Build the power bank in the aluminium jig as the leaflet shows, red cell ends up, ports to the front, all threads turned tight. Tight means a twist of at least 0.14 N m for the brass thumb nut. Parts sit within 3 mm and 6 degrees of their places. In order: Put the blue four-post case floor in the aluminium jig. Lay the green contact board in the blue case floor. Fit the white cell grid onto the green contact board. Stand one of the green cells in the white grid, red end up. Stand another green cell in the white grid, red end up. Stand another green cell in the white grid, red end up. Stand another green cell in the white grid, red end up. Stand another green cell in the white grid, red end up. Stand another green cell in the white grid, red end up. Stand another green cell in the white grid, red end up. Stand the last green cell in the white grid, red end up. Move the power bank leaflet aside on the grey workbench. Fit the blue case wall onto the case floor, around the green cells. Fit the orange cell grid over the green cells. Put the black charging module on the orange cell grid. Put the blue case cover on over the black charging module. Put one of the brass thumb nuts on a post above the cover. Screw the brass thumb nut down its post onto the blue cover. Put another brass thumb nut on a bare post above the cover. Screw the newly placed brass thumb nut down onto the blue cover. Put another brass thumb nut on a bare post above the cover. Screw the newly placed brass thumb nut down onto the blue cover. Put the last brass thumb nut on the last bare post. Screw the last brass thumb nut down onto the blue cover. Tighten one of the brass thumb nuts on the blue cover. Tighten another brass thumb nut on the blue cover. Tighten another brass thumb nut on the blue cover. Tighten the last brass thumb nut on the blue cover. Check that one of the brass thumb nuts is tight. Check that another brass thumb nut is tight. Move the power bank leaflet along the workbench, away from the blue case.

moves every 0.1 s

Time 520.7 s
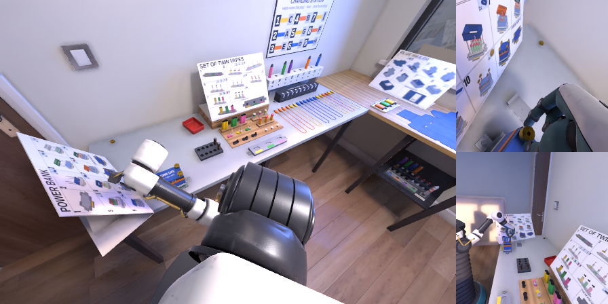C548 R428637342500600501429500571005t508532624i519559625m507545571r490542563l478540557e505632296 E431547

hold
Rt507498500i497504500
Rt506495500i499506500
Rt504495500i499506500
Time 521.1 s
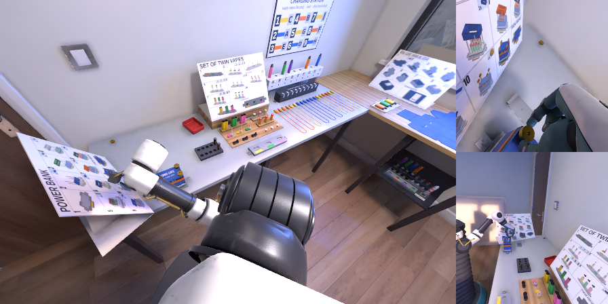C548 R428637342500600501429500571010t514529624i516563625m507545571r490542563l478540557e505632296 E431547

Rt497497500i504504500
Rt489501500i510499500
Rt485505500i514495500
Rt487507500i511493500
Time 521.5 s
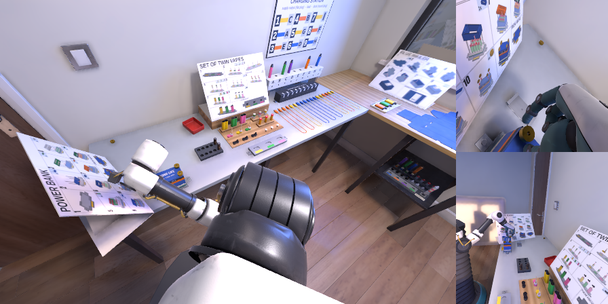C548 R428637342500600501429500571010t503529624i527563625m507545571r490542563l478540557e505632296 E431547

Rt496509500i504491499
Rt506512500i496488498
Rt512515498i492485496
Rt514509499i494490497
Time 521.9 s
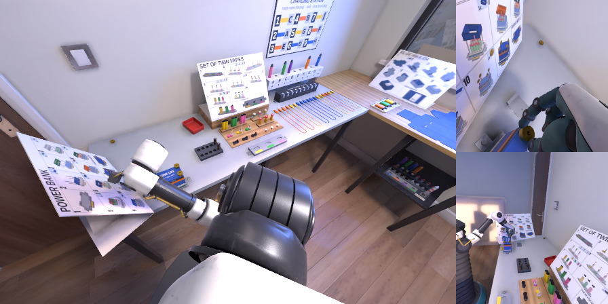C548 R428637342500600501429500571000t503537624i527555625m507545571r490542563l478540557e505632296 E431547

hold
hold
Rt513509497i495491495
Rt513510497i494490495
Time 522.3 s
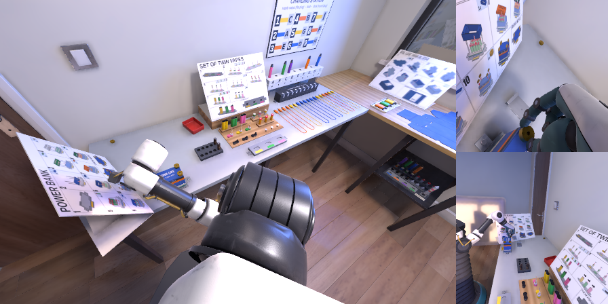C548 R428637342500600501429500571001t505535624i525557625m507545571r490542563l478540557e505632296 E431547

Rt514511496i494490495
Rt514512496i494489495
hold
Rt514514495
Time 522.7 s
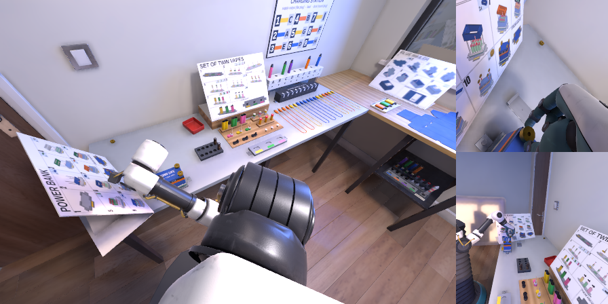C548 R428637342500600501429500571005t508532624i517560625m507545571r490542563l478540557e505632296 E431547

Rt509498500i497503500
Rt508496500i498505500
Rt506495500i498506500
Rt500496500i502504500
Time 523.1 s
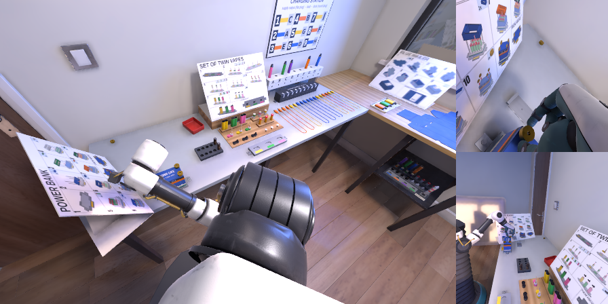C548 R428637342500600501429500571012t515528624i515564625m507545571r490542563l478540557e505632296 E431547

Rt492499500i508501500
Rt486504500i512497500
Rt486508500i513493500
Rt492509500i507492500
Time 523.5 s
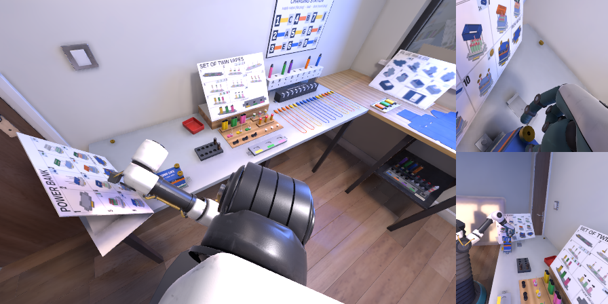C548 R428637342500600501429500571007t501531624i529562625m507545571r490542563l478540557e505632296 E431547

Rt502511500i499490499
Rt510513499i493486496
Rt512514498i492486495
Rt513508499i495491496
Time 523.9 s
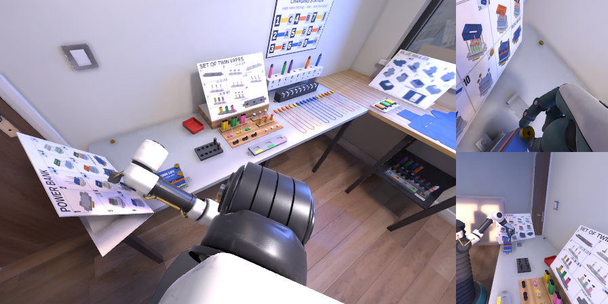C548 R428637342500600501429500571000t502537624i527555625m507545571r490542563l478540557e505632296 E431547

hold
Rt514508498i495491496
Rt514509497i495490495
Rt515510496i494490495
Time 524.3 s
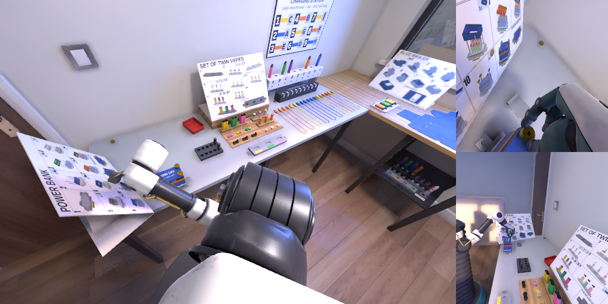C548 R428637342500600501429500571002t504535624i523558625m507545571r490542563l478540557e505632296 E431547

Rt515512496i495489495
Ri495489495
Rt515514496
hold
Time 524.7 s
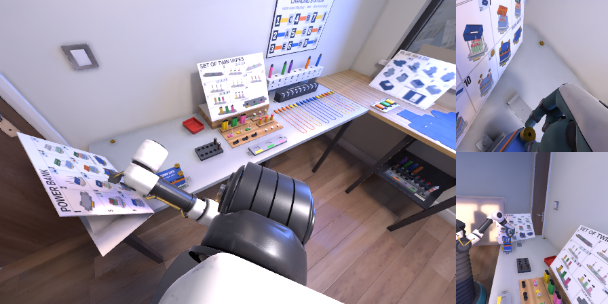C548 R428637342500600501429500571005t506532624i517560625m507545571r490542563l478540557e505632296 E431547

Rt511510497i500491497
Rt507500499i499501499
Rt506493501i499507501
hold
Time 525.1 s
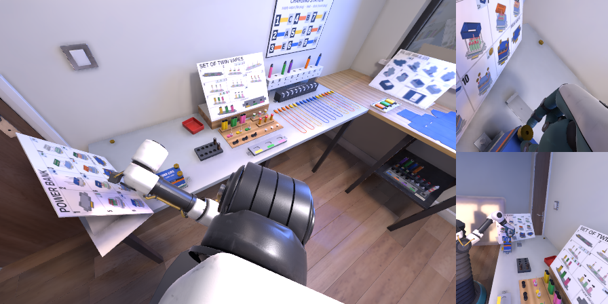C548 R428637342500600501429500571011t513528624i515564625m507545571r490542563l478540557e505632296 E431547

Rt504496501
Rt500498500i500502500
Ri501501500
Rt500501500i499500500
Rt500501500i500501500m500500502r500499501
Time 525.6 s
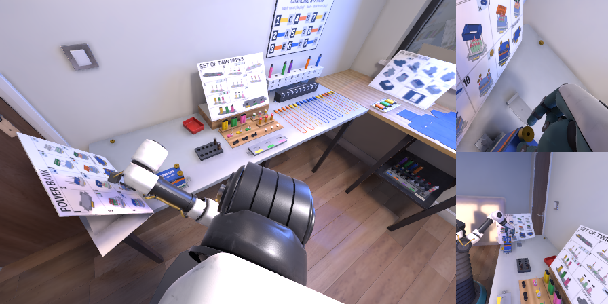C548 R428637342500600501429500571015t515525625i516567625m507545571r490542563l478540557e505632296 E431547

Rm500499504r500499503l501499503
Rr500499503
Rm500500501
Rm499500500
R501493502t500497500i500503500
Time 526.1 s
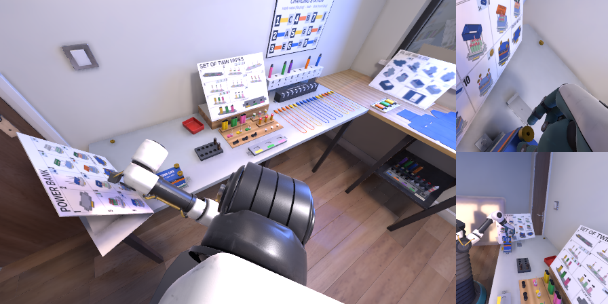C548 R428637342500600501429500571015t515526625i515568625m506544574r490540566l479539560e505632296 E431547

R502481507500501500500t500496500
R506475519500503500500t500497500
R511482534500505500500
R515491546500506500500
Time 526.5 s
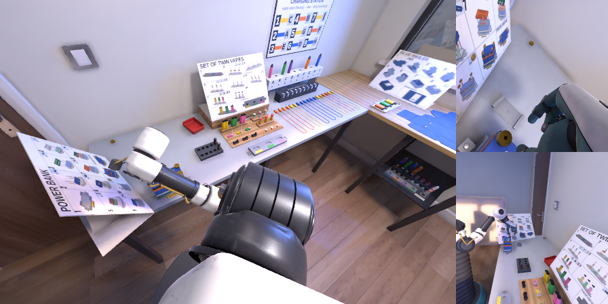C548 R429630348500600501431500573019t515523625i516570625m506544574r490540566l479539560e508627310 E431547

R517496552500506500500
R517497552500506500500
R517497551500507500500
R516498549500507501500
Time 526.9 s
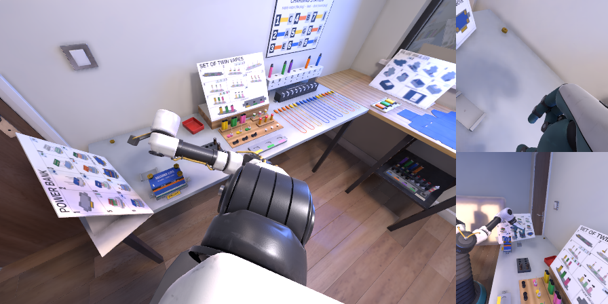C548 R437630372501600500439501579019t515523625i516571625m506544574r490540566l479539560e525609333 E431547

R516498550501507501500
R517498551501507501500
R516497551500506500500
R516498552500506500500
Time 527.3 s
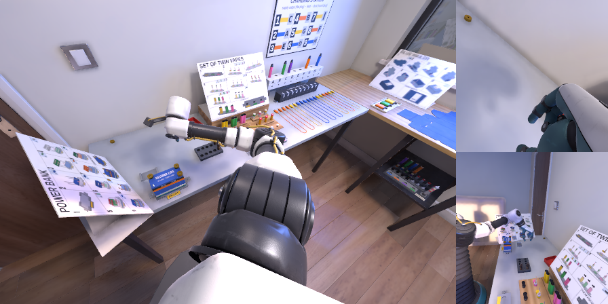C548 R444629393501600500447500585019t515523625i516571625m506544574r490540566l479539560e532592344 E431547

R516500552501507500500
R516507549501507500500
R514520542501506500500
R511530531501504500500
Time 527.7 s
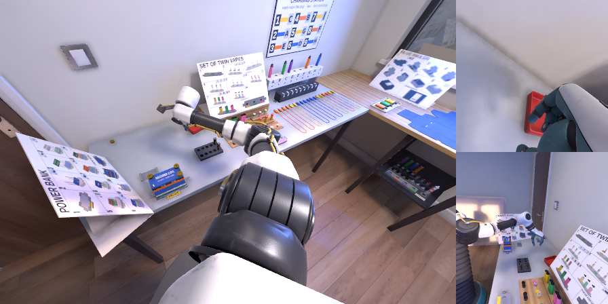C548 R449631411500600500454501589019t515523625i516571625m506544574r490540566l479539560e527593344 E431547

R506533516
R502526505501501500500
R500513499
hold
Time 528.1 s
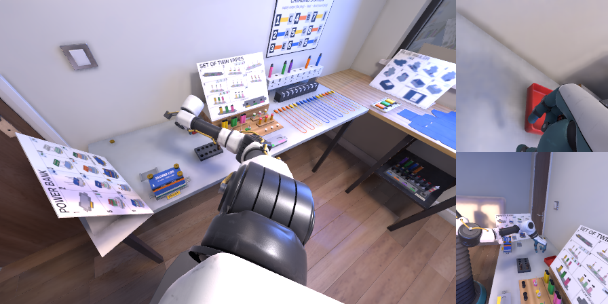C548 R452644418500600500457500590019t515523625i516571625m506544574r490540566l479539560e522599341 E431547

hold
hold
hold
B502500503
B509500512
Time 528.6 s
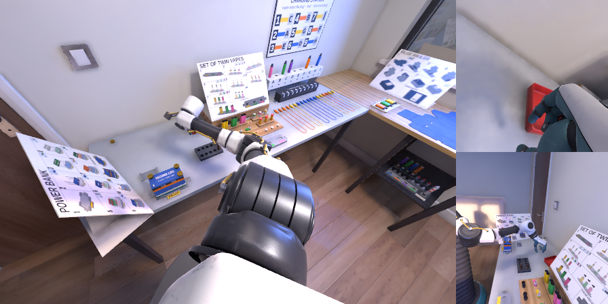C548 R452644418500600500457500590019t515523625i516571625m506544574r490540566l479539560e522600341 E431547

B519500526
B529500540
B538501552
B543501560
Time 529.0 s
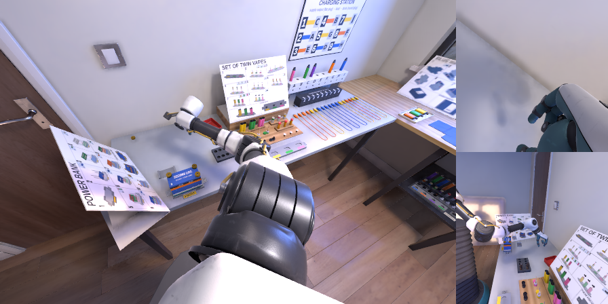C548 R450644418500600500457500590019t515523625i516571625m506544574r490540566l479539560e520600341 E431547

B545501563
B544501561
B542502558
B535501549
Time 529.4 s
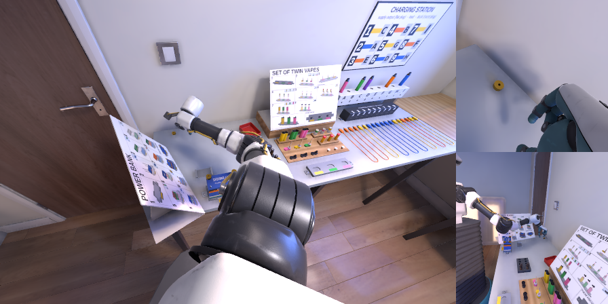C548 R452644418501600500457500590019t515523625i516571625m506544574r490540566l479539560e523600340 E431547

B527501538
B517500524
hold
hold
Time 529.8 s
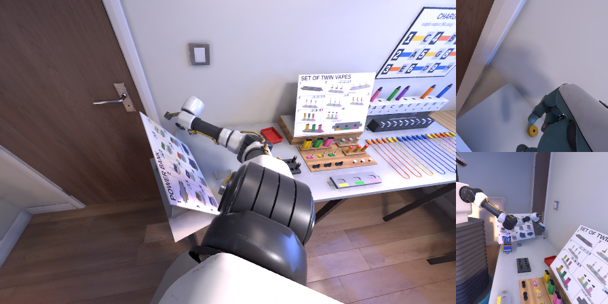C548 R453644418501600500457500590019t515523625i516571625m506544574r490540566l479539560e525599341 E431547

hold
hold
hold
hold
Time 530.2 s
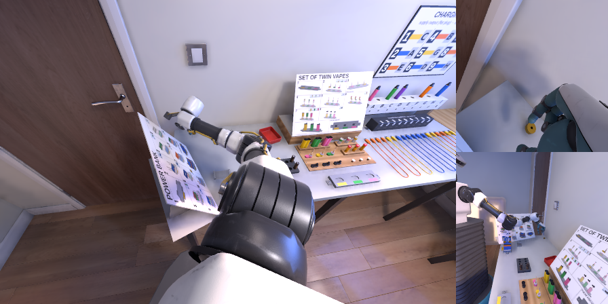C548 R451644418500600500457500590019t515523625i516571625m506544574r490540566l479539560e522600341 E431547

hold
hold
hold
R504498509500503500500
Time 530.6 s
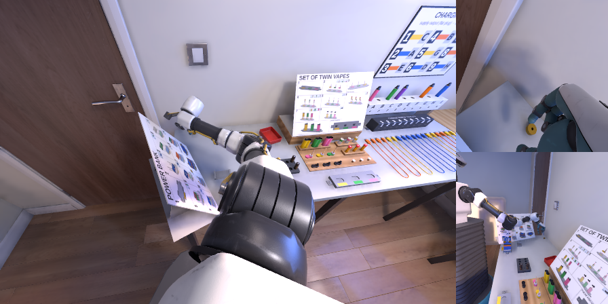C548 R452644418500600500457500590019t515523625i516571625m506544574r490540566l479539560e522600341 E431547

R507499520500505500500
R510504528500507500500
R510511528500508500500
R507517519500506500500
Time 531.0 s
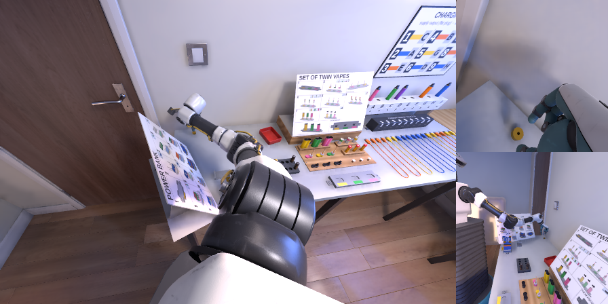C548 R455646428500600499466501594019t515523625i516571625m506544574r490540566l479539560e514600341 E431547

R503517508
R502510501
hold
R501498498
